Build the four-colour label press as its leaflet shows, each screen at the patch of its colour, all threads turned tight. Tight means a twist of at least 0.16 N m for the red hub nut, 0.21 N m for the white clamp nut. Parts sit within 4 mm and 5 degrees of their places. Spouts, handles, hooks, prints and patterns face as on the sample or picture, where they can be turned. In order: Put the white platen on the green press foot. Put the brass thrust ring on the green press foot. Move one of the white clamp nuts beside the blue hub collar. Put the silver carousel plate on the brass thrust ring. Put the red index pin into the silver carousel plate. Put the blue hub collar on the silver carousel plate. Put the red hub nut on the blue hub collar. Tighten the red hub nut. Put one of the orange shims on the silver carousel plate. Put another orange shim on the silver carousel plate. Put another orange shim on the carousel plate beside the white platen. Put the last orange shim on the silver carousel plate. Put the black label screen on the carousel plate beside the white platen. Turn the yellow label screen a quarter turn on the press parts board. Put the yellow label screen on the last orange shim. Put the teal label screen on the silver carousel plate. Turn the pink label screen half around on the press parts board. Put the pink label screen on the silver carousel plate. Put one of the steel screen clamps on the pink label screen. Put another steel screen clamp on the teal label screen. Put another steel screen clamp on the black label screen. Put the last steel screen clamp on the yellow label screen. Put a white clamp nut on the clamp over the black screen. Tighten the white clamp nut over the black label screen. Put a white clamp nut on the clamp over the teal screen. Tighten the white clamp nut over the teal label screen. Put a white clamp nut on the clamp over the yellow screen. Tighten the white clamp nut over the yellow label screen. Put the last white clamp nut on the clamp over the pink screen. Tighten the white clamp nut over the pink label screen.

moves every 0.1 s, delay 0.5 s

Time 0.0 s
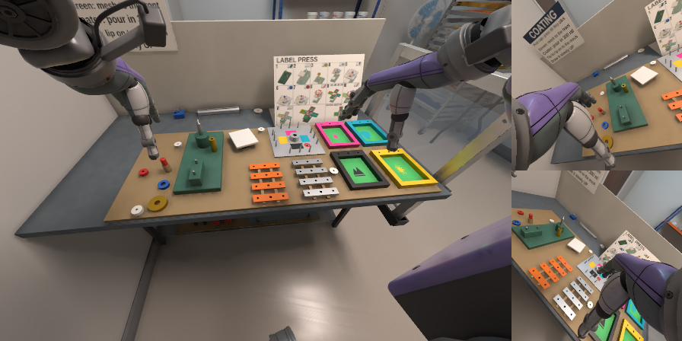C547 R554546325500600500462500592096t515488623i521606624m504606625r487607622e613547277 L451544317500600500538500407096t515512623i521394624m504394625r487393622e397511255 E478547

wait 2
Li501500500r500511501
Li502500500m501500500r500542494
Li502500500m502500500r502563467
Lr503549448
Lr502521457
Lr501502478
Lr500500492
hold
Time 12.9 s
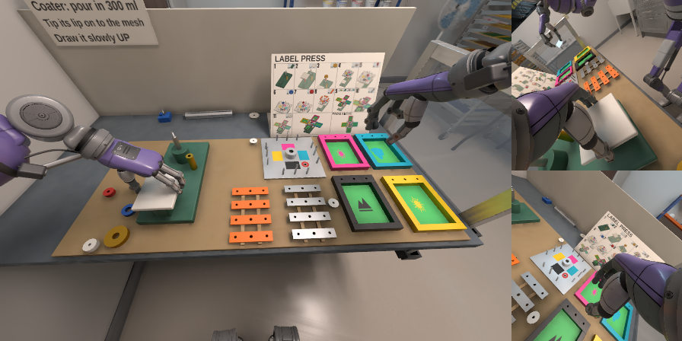C550 R569557330500600500470500595039t515520624i524574625m506573625r490540566e615549258 L436588312500600503400501495090t515506624i524401625m506400625r490458556e377537249 E497550

Lt500501500i500498500m500498500
L500501500t500501500m500498500
Lt500502500m500497500
Li500498500
hold
Li500498500r500500502
L500498500r500501505
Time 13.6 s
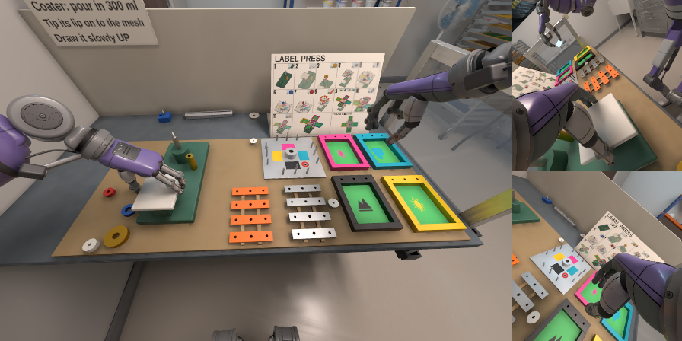C550 R569557330500600500470500595039t515520624i524574625m506573625r490540566e615549258 L437588312500600503400501495096t515510624i524397625m506397625r490458556e377537249 E497550

L500490500i499500500r500501505
L499481499t500495501i499502501m500503500r500502508
L491480492500502500500t500489501i500508500m500508500r500501506
L481485485500505500500t500486501i500511500m500512500
L468494475499509500500t500489500i500510500m500512500
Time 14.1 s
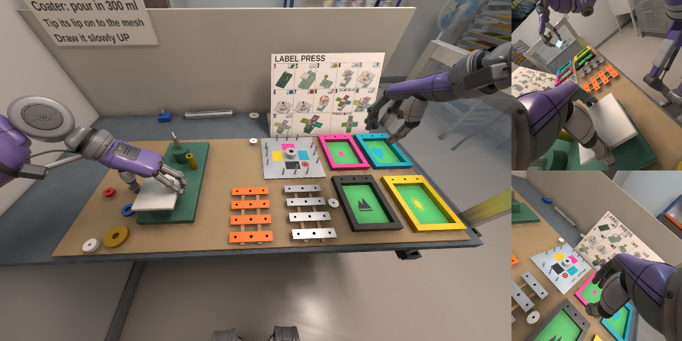C550 R569557330500600500470500595039t515520624i524574625m506573625r490540566e615549258 L437588312501600503400501495096t515511623i524395625m506395625r490458556e377537249 E497550

L460503469499511501500t500497500i500502500m500502500
L458513467499512501500t500493500i500505500m500504500r500500499
L461521469498512501500t500498500i500501500r501500500
L466531473498511501500t500498500i500504500m500505500r501500500
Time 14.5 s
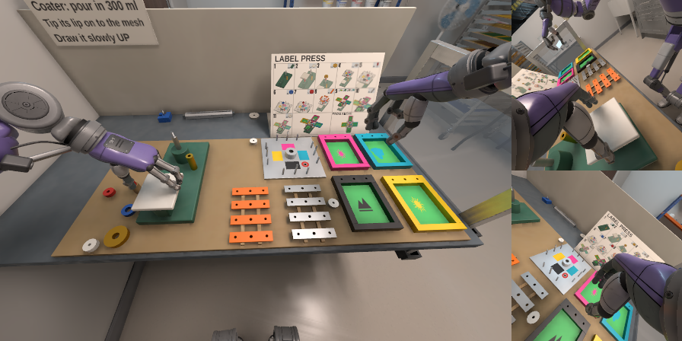C550 R569557330500600500470500595039t515520624i524574625m506573625r490540566e615549257 L435582311501600503400501496091t515505625i523400626m506399625r490460565e376535247 E498550

L473537478499510501500t500495500i500503500r499500500
L483533487499507501500t501483499i500509500m500508499r499500497
L493525495499504500500t500501500i500499500m500501500r499500500
L498514499i500499500r500500501
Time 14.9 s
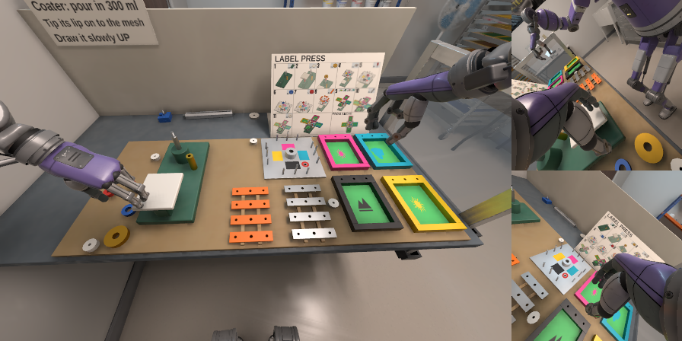C550 R569557330500600500470500595039t515520624i524574625m506573625r490540566e615549258 L420583299500600503401500511071t515495625i524409626m506408625r490460566e373531235 E498550

hold
hold
hold
L501507502
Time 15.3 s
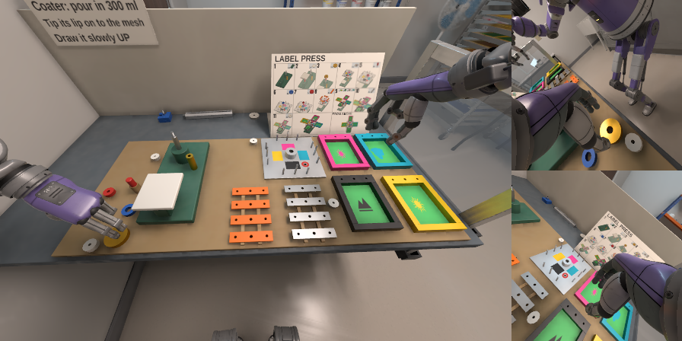C550 R569557330500600500470500595039t515520624i524574625m506573625r490540566e615549258 L409596289500600501403500525057t515486625i523415626m506414625r490460565e372531230 E497550

L502514502500501500500
L501516501
L500513500t500499500i500502500m500503500
L500510500t500493500i500507500m500508500
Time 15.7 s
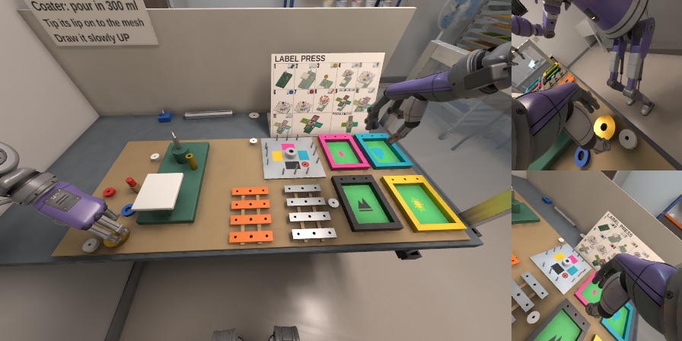C550 R569557330500600500470500595039t515520624i524574625m506573625r490540566e615549258 L408600289500600500403500526064t515492625i524414626m506414625r490460566e373532231 E497550

L500508500t500489500i500511500m500512500
L500505500t500490500i500511500m500512500
Lt500499500i500500499m500501500
Lt501491498i499503499m500503498r500500499
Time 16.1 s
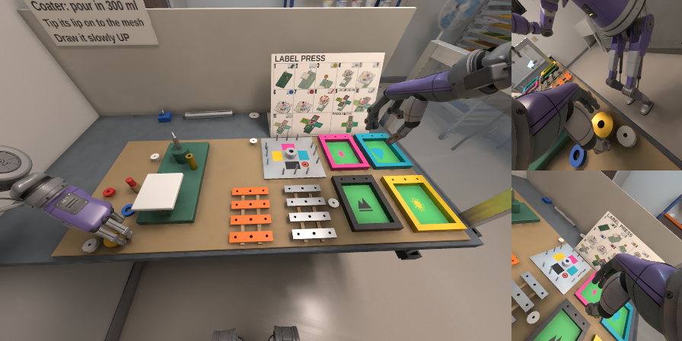C550 R569557330500600500470500595039t515520624i524574625m506573625r490540566e615549257 L408605289500600500404500527064t515492625i524414626m506414625r490460566e373533232 E497550

Lt502478496i499508499m500508497r500500497
L500501500t502471493i499513498m500513496
Li499513498r500500497
Lt501470493i499517497m499517496r500500497
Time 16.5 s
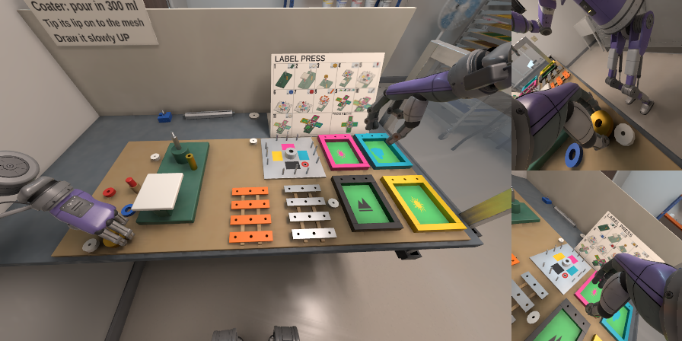C550 R569557330500600500470500595039t515520624i524574625m506573625r490540566e615549258 L409608290500600500404500527048t515486625i524423626m506423626r490460566e373534233 E497550

hold
Lr500499497
hold
L500495501500499500500t502470492i498515497r500499497
L500484502500497500500
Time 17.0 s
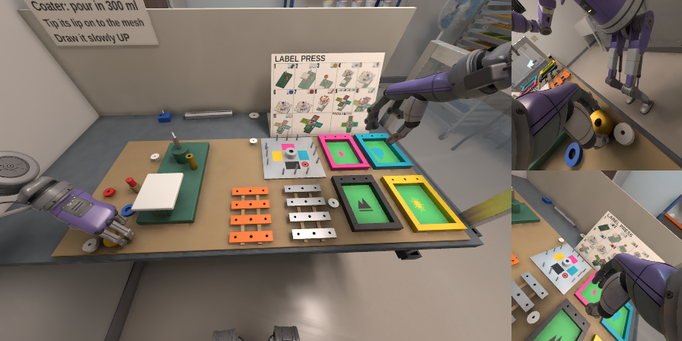C550 R569557330500600500470500595039t515520624i524574625m506573625r490540566e615549258 L408608290500600500404500527046t516483624i524422625m506422625r490460563e373535233 E497550

L503471509500492500500
L508463519500486500500r500499498
L513461530500481500500
L516463538500478500500e501497513
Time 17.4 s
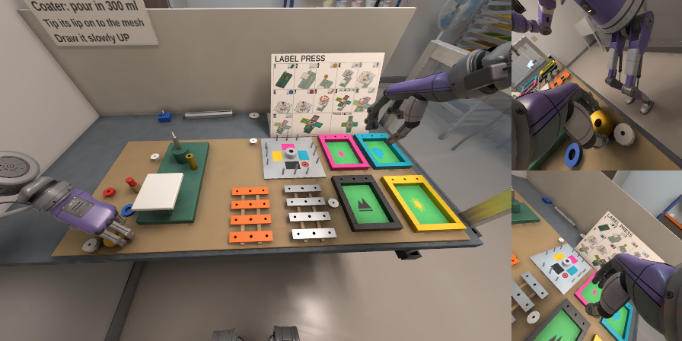C550 R569557330500600500470500595039t515520624i524574625m506573625r490540566e615549258 L408608290500600500404500527045t515484624i524424625m505423625r490459559e373534233 E497550

L518467543500475500500e503499519
L520469546501474500500e504500522
L520473546500473500500e505501523
L519474547501473500500t500468492m501514496r500499500
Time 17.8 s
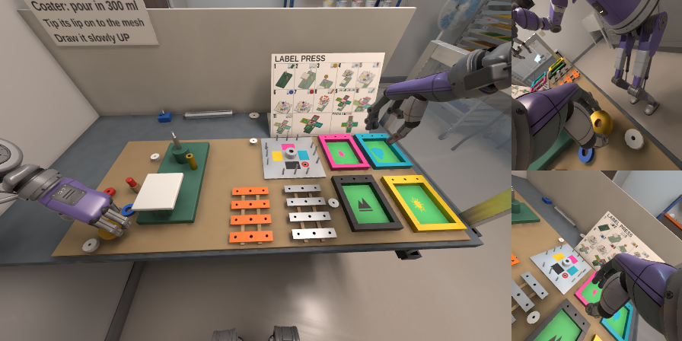C550 R569557330500600500470500595039t515520624i524574625m506573625r490540566e615549258 L410598293500600500401500516045t515484624i524424625m505423625r490458557e373532232 E497550

L519476548501472500500
L519478549501473500500
L520481549501474500500
L520483550501474500500
